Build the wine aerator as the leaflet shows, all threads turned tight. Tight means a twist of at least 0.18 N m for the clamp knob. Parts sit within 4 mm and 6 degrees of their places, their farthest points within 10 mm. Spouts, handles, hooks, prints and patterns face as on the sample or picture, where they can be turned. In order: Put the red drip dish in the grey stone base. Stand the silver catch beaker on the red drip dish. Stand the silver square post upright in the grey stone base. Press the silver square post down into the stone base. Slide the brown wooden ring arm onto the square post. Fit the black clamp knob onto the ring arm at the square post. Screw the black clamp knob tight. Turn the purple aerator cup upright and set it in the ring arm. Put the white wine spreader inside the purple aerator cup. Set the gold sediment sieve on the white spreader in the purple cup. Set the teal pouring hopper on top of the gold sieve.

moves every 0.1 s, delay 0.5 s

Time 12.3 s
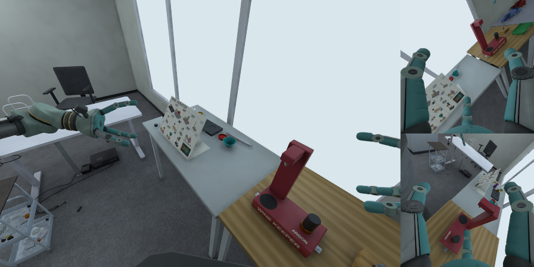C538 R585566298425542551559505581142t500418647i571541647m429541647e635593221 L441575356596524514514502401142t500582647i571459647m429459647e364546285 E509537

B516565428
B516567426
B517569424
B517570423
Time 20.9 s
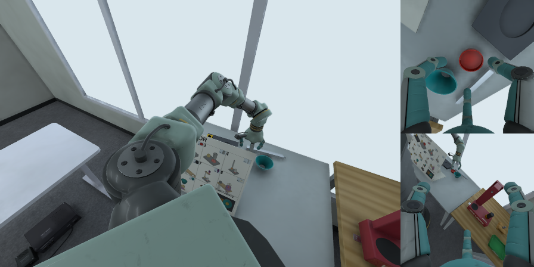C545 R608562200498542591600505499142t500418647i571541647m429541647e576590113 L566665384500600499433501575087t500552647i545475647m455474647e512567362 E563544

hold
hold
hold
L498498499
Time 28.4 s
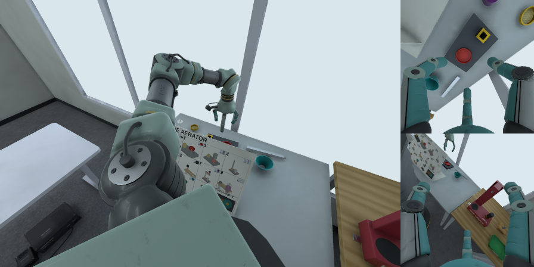C545 R608563200498542591600505500142t500418647i571541647m429541647e577590113 L527628404501600501428500569085t500551646i544475647m456475646e468549368 E563544

L437482502500494500500
L438482496500493500500
L438481490500493501500
L439481484500493501500
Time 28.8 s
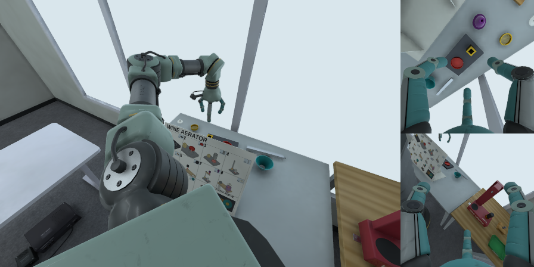C545 R608563200498542591600505500142t500418647i571541647m429541647e577590113 L507618408500600500422500563085t500551646i544475647m456475646e451551365 E563544

L441481479500494501500
L443482473500494501500e458503470
L445483469500494501500e457491467
L446487465500493501500e456489462
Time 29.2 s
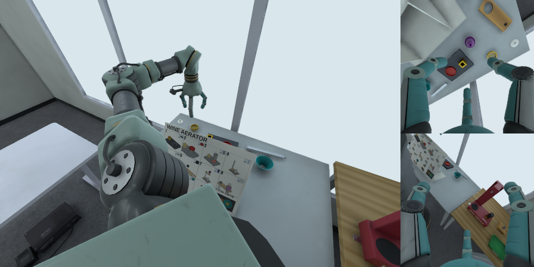C545 R608563200498542591600505500142t500418647i571541647m429541647e577590113 L485612408501600500417501556085t500551646i544475647m456475646e435559358 E563544

L447493463500493501500e458495458
L450508464499493500500e464506459
L455524468499494500500e469515459
L465541475499494500500e478526465
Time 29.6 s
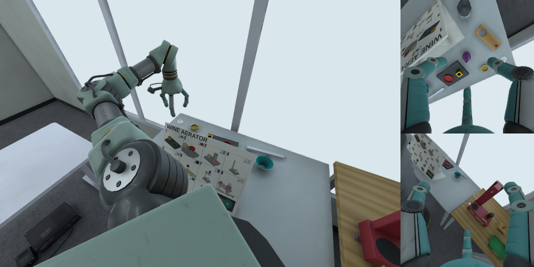C545 R608563200498542591600505500142t500418647i571541647m429541647e577590113 L464606400500600500413500550085t500551646i544475647m456475646e420562347 E563544

L476552482500494500500e487533472
L486559490500494500500e494530481
L493563495500495500500e499528487
L497563497500496500500e503526493
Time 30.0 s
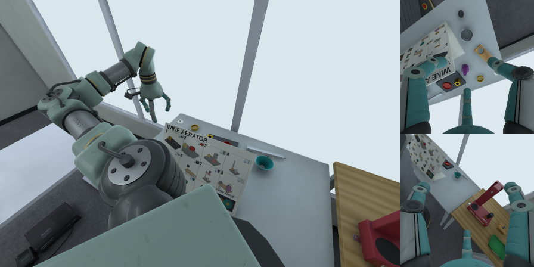C545 R608563200498542591600505500142t500418647i571541647m429541647e577590113 L446608388500600500409500542085t500551646i544475647m456475646e406563332 E563544

L499561498500497500500e504522496
L499555499
L499548499
L499537499501499500500
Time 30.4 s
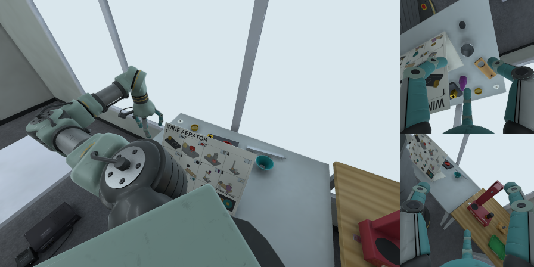C545 R609563200498542591600505500142t500418647i571541647m429541647e578590113 L440628383500600500406500535085t500551646i544475647m456475646e403574324 E563544

L499527499
L499515499
hold
hold
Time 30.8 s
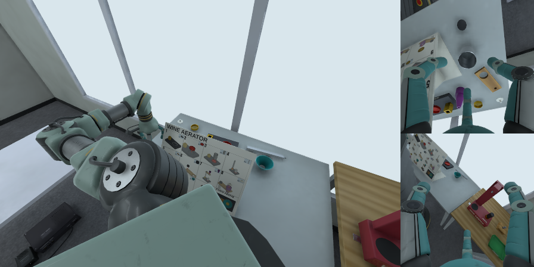C545 R609563200498542591600505500142t500418647i571541647m429541647e578590113 L439649383500600499406500533085t500551646i544475647m456475646e404581323 E563544

hold
L500502499t500496500i496502500m504502500
L500506499t500495500i496503500
L499511500t500495500i496503500m504503500
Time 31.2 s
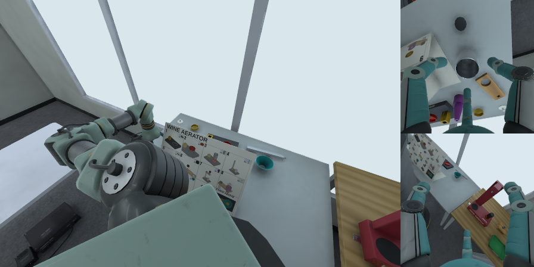C545 R609563200498542591600505500142t500418647i571541647m429541647e578590113 L439657382500600500405500532085t500551646i544475647m456475646e406585322 E563544

L499513500t500495500i496503500m504503500
L499512500t500495500i496502500m504502500e504510499
L499511499t500495500i495502500m504502500
L499508499t500495500i495502500m504502500
L499506499t500495500i496502500m504502500
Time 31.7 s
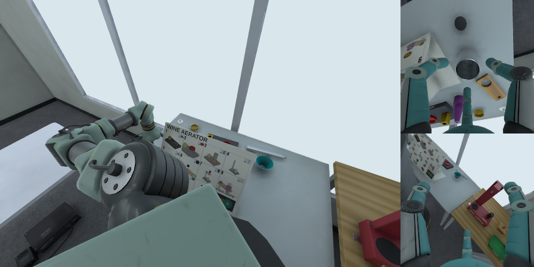C545 R609563200498542591600505500142t500418647i571541647m429541647e578590113 L440659382500600500405500532077t500546646i540477647m460477646e406586322 E563544

L499503499t500495500i496503500m504502500
Lt500495500i496503500m504502500
Lt500495500i496503500m504502500
Lt500495500i495502500m504503500
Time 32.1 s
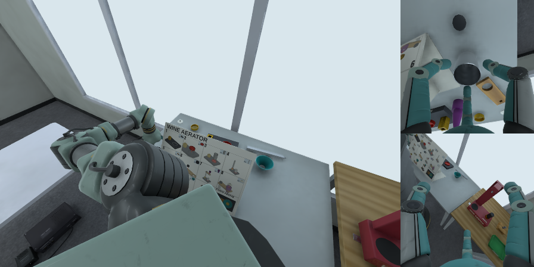C545 R609563200498542591600505500142t500418647i571541647m429541647e578590113 L439663383500600500405500532066t500540647i535479647m464479646e407589322 E563544

Lt500495500i495502500m504503500
Lt500501500i495502500m500501500
Lt500497499i496503499m504502499
Lt500492497i490506496m511506496
